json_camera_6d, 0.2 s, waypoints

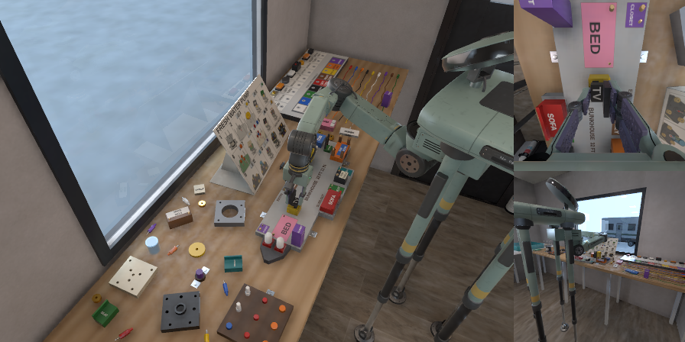R 132 94 1258, 0 73 69, -89 -31 33, 28. Base. Camera 1814, 0 -73 -69
{"arm": {"position": [0.132, 0.094, 1.258], "rotation": [-0.454, 0.613, -0.647, -0.891, -0.310, 0.331], "gripper": 0.028}, "base": [0.000, 0.000, 0.000]}

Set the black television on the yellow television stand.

{"arm": {"position": [0.132, 0.098, 1.261], "rotation": [-0.454, 0.613, -0.647, -0.891, -0.310, 0.331], "gripper": 0.018}, "base": [0.000, 0.000, 0.000]}
